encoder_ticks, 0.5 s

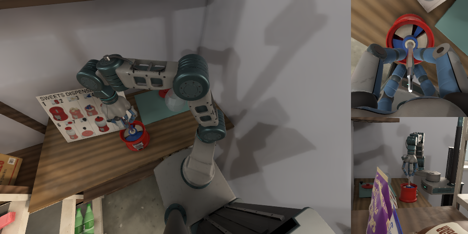R joints 43 -104 18 82 -1 80 160, 377 241 222, 0 0 -100, -15 -99 0, 26, tips 0 -22 158, 23 0 158, 0 23 158, -22 0 158. Torso joints 586. Base. Camera 5 135 706, 51 -22 -83, -39 -92 0
2535,869,2252,2979,2039,2959,3872,26,0,-22,158,23,0,158,0,23,158,-22,0,158,586,0,0,2048

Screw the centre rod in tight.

2497,903,2225,3017,2029,2949,3145,26,0,-22,158,23,0,158,0,22,158,-23,0,157,586,0,0,2048
